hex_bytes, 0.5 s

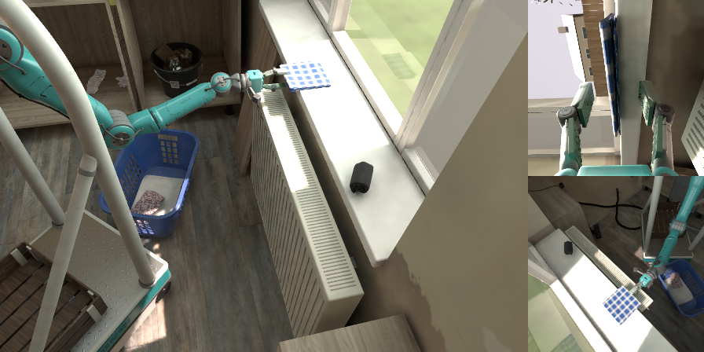R 116 910 1215, 97 0 22, 0 100 0, 53. Camera 1813, 4 77 63, 100 -5 0

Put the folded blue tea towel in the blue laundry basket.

802800906800801800734
